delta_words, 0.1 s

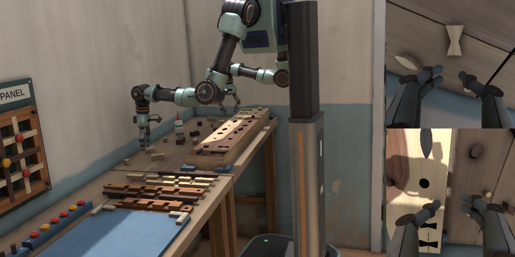R 163 437 2158, 0 100 0, -98 0 21, 37, tips 0 -28 146, 12 27 146, -12 27 147. L -258 465 1691, -8 100 4, -7 3 -100, 29, tips 0 24 146, 12 -22 147, -12 -22 147. Base. Camera 534, -2 23 97, 100 9 0

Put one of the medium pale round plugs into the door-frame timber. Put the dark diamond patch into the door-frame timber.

R left 1 tipaway 0 open 1t500500500i500500500m500501500 L left 1 tipaway 0 open 1t500500500i500500500m500500500 B518536512
